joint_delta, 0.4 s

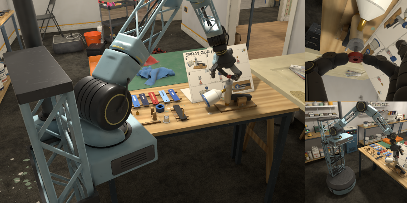R joints -20 47 4 89 -32 21 -47, 874 300 987, 45 4 -89, -11 99 -1, 28, tips 0 -28 157, 30 95 176, 0 23 159, -30 94 176. Torso joints 591. Base. Camera -149 -696 1628, 42 76 -49, 87 -50 -4

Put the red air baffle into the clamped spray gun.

R498503496501498494503485t500506498i500500500m500491496r500500500 B500500500
